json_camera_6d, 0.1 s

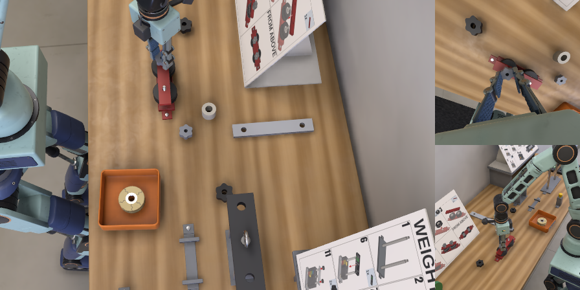R -134 -210 1293, -2 40 92, 74 62 -26, 29. Base. Camera 1183, 1 -39 -92
{"arm": {"position": [-0.134, -0.210, 1.293], "rotation": [0.672, -0.676, 0.304, 0.741, 0.621, -0.257], "gripper": 0.029}, "base": [0.000, 0.000, 0.000]}

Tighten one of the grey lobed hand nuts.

{"arm": {"position": [-0.132, -0.212, 1.294], "rotation": [0.931, -0.333, 0.147, 0.364, 0.858, -0.362], "gripper": 0.019}, "base": [0.000, 0.000, 0.000]}
